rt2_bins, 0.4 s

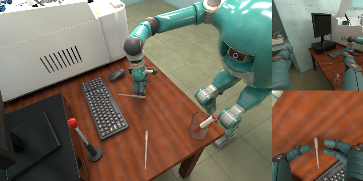R 594 -112 69, -7 9 -99, 68 73 2, 30, tips 0 -24 129, 12 23 130, -12 22 131. L 418 342 404, 91 -41 -7, -42 -89 -16, 126, tips 0 75 145, 12 -74 147, -12 -74 147. Camera 811 350 611, -25 -64 -73, -88 46 -10

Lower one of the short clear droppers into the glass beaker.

0 133 113 114 112 115 130 194 128 128 128 128 128 128 128 128 128 128 128 128 128 128 128 0 128 128 128 128 128 128 128 128 128
